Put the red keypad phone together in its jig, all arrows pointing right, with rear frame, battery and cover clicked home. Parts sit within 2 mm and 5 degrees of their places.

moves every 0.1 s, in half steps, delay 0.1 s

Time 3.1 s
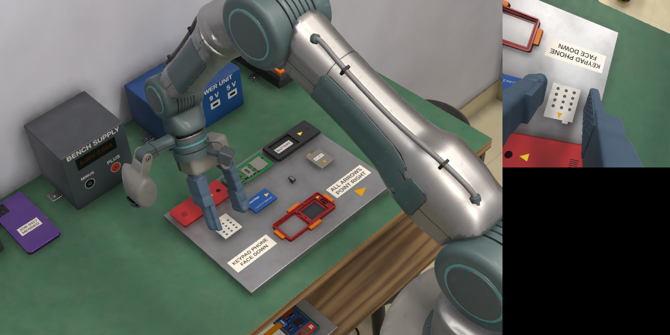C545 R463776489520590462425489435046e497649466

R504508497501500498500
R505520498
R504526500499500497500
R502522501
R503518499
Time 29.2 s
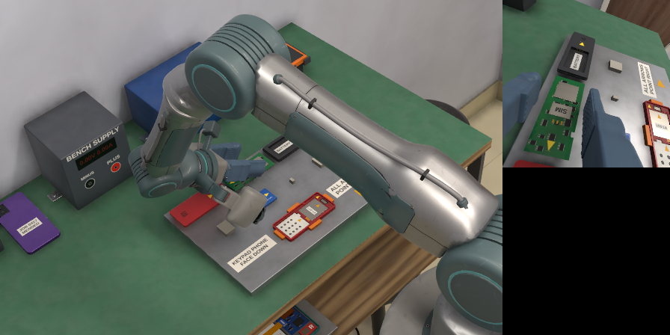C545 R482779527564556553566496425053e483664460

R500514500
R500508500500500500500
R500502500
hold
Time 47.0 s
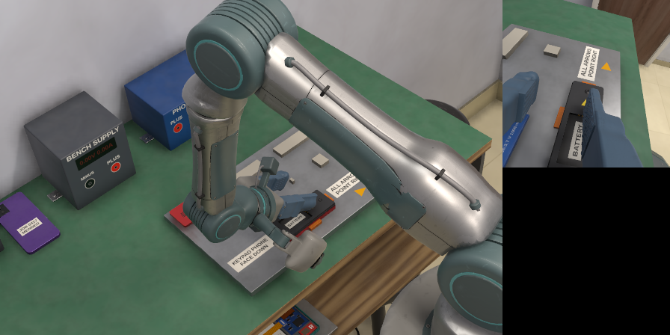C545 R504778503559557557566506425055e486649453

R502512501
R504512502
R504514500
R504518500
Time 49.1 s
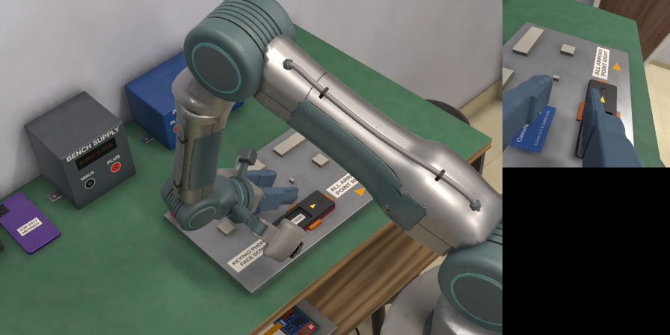C545 R492776507562558553566497425041e484650451

R461506510492500494500
R482506504
hold
hold
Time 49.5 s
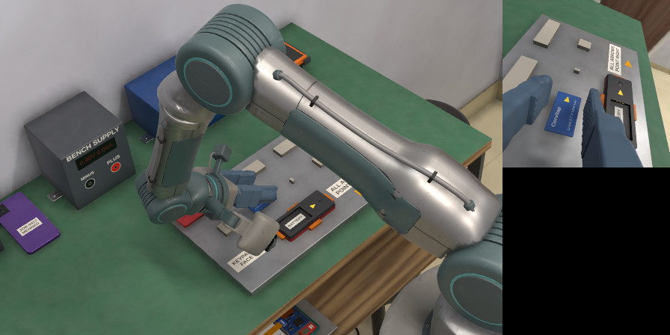C545 R487777508564558550566493425041e482654452

hold
hold
R503504499
R503510499
R502516501
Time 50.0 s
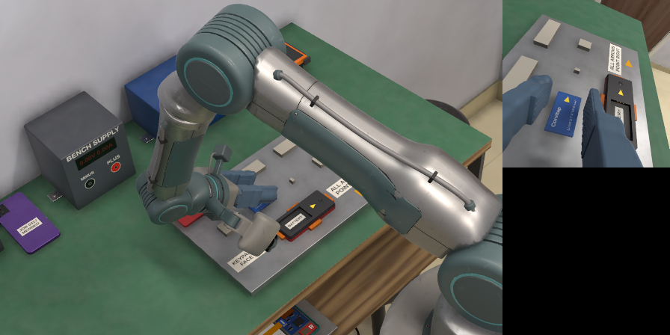C545 R487778508564558550566493425041e482655452

R500514500
R500510500
R500506500
hold
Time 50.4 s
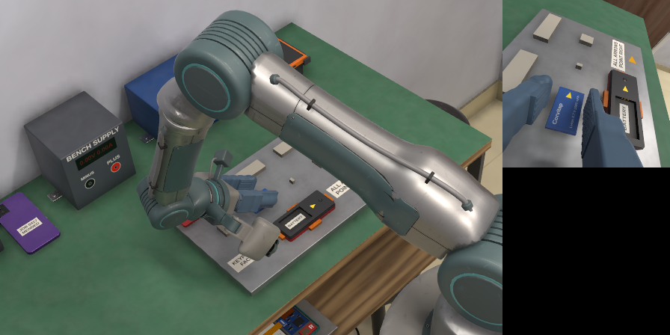C545 R487780508564558551566493425041e481657453

hold
hold
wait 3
R502498501498500499490
hold
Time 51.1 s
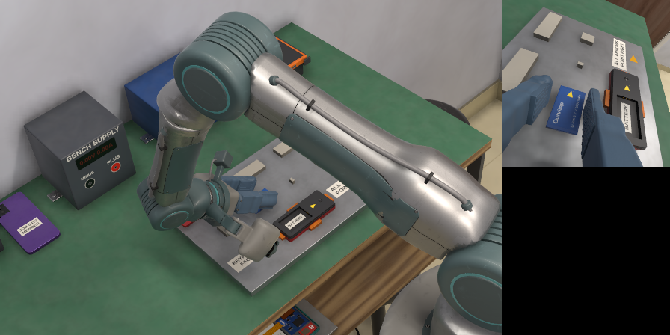C545 R486781508564559550566492425041e481657453

R503498499500500500500
hold
hold
hold
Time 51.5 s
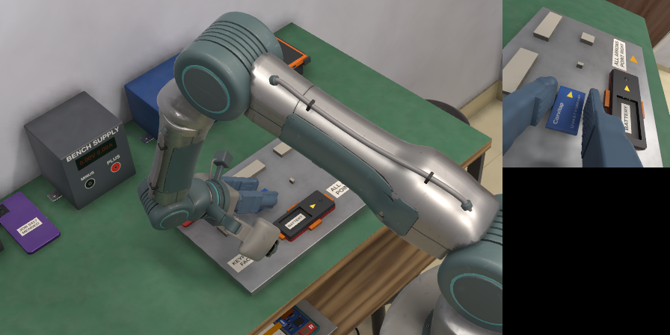C545 R487781508564558550566492425033e481657453

R503492499
R503482499
R512474490
R527470478
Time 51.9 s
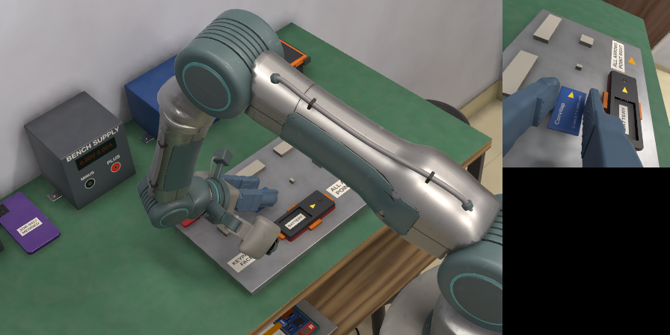C545 R487778508564559550566492425032e482655452

R546476463
R564486449
R565498448
R552508459500500500500
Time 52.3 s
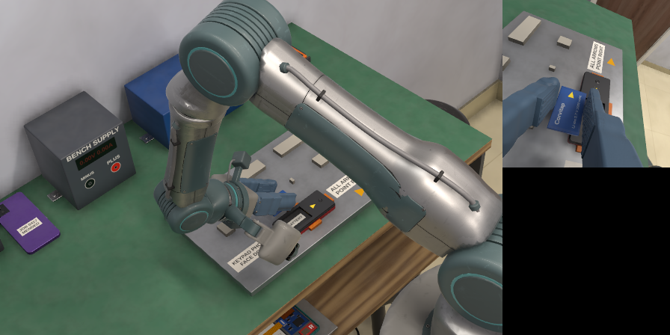C545 R498775499563559551566493426032e484648449

R531510475
R514506489
hold
hold
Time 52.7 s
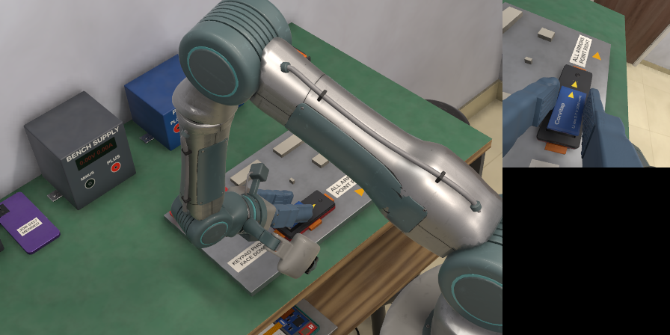C545 R502777496563559551566493426032e484648449

R503504499
R503510499501500498500
R503510499
R501508498
hold
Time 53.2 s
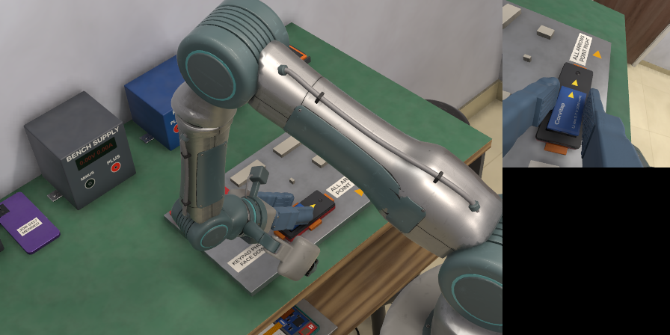C545 R502779496564558551566492426032e483650449

hold
hold
R502498501500500500506
hold
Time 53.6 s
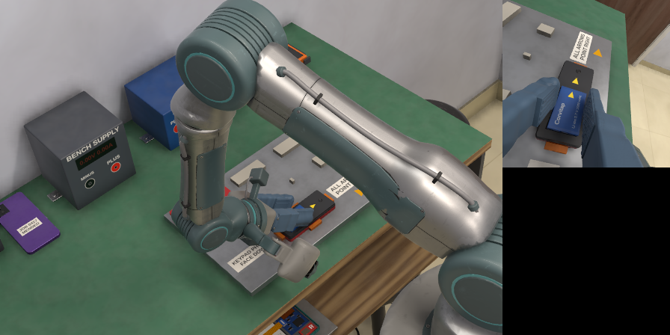C545 R502779496564558551566492426033e483650449

hold
R501498498
R501494498
R504488497
R504484497502500501500
